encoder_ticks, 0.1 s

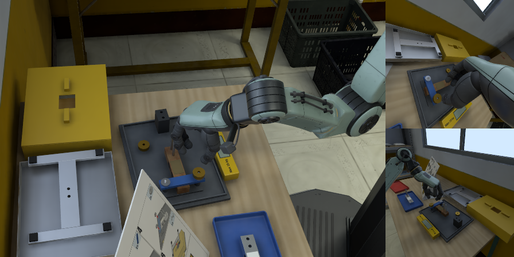R joints -42 12 114 -36 -106 52, 511 248 129, 1 0 -100, 91 -42 1, 34, tips 19 29 148, 31 83 149, 8 83 149, -13 48 79. Torso joints 668. Base. Camera 444 925 951, 8 -67 -74, -98 -20 8
1565,2180,3342,1643,847,2634,34,19,29,148,31,83,149,8,83,149,-13,48,79,668,0,0,2048

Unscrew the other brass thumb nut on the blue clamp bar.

1536,2176,3303,1619,828,2729,35,19,29,148,31,83,149,8,83,149,-13,48,80,668,0,0,2048
